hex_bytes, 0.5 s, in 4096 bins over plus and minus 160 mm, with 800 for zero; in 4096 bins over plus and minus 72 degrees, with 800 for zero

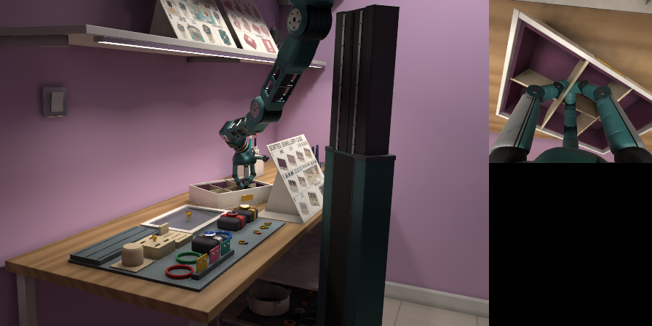R 11 425 1879, 4 100 5, -76 6 -64, 0, tips 0 -12 153, 6 3 151, -6 3 151. Base. Camera 489, 0 17 98, 100 -2 0

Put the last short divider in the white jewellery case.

80080786A800800800F7280080080081580C8137F480180C800800800
